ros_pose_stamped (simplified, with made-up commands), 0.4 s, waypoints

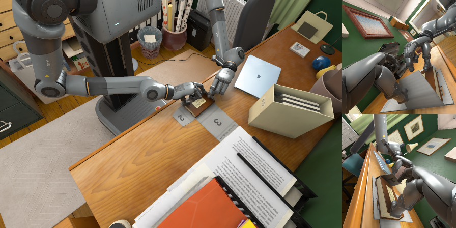R 400 77 716, 55 36 -75, 33 73 59, 38, tips 18 10 115, 27 86 118, 6 44 75, -13 41 66. L 448 127 738, 19 -68 -71, -17 69 -70, 40, tips 18 -8 117, 27 -85 119, 6 -44 75, -13 -40 67. Base. Camera 567 -362 1378, -26 40 -88, 74 66 8
right_pose: {position: {x: 0.4004, y: 0.0770, z: 0.7164}, orientation: {x: 0.251, y: 0.902, z: 0.264, w: 0.230}}
right_gripper: {position: 0.0378}
right_thumb: {thumb_x: 0.0178, thumb_y: 0.0103, thumb_z: 0.1150}
right_index: {index_x: 0.0273, index_y: 0.0856, index_z: 0.1185}
right_middle: {middle_x: 0.0056, middle_y: 0.0436, middle_z: 0.0750}
right_ring: {ring_x: -0.0132, ring_y: 0.0407, ring_z: 0.0662}
left_pose: {position: {x: 0.4480, y: 0.1274, z: 0.7381}, orientation: {x: -0.116, y: 0.918, z: -0.375, w: 0.058}}
left_gripper: {position: 0.0404}
left_thumb: {thumb_x: 0.0176, thumb_y: -0.0079, thumb_z: 0.1172}
left_index: {index_x: 0.0272, index_y: -0.0854, index_z: 0.1186}
left_middle: {middle_x: 0.0056, middle_y: -0.0441, middle_z: 0.0752}
left_ring: {ring_x: -0.0131, ring_y: -0.0401, ring_z: 0.0670}
base: {forward: 0.0000, left: 0.0000, turn_left: 0.000}

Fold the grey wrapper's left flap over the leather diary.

right_pose: {position: {x: 0.3985, y: 0.0764, z: 0.7039}, orientation: {x: 0.257, y: 0.902, z: 0.266, w: 0.224}}
right_gripper: {position: 0.0535}
right_thumb: {thumb_x: 0.0274, thumb_y: -0.0055, thumb_z: 0.1150}
right_index: {index_x: 0.0270, index_y: 0.0856, index_z: 0.1185}
right_middle: {middle_x: 0.0056, middle_y: 0.0437, middle_z: 0.0751}
right_ring: {ring_x: -0.0132, ring_y: 0.0407, ring_z: 0.0663}
left_pose: {position: {x: 0.4540, y: 0.1089, z: 0.7196}, orientation: {x: -0.164, y: 0.927, z: -0.336, w: -0.011}}
left_thumb: {thumb_x: 0.0164, thumb_y: -0.0074, thumb_z: 0.1180}
left_index: {index_x: 0.0269, index_y: -0.0855, index_z: 0.1186}
left_middle: {middle_x: 0.0056, middle_y: -0.0441, middle_z: 0.0753}
left_ring: {ring_x: -0.0131, ring_y: -0.0408, ring_z: 0.0662}
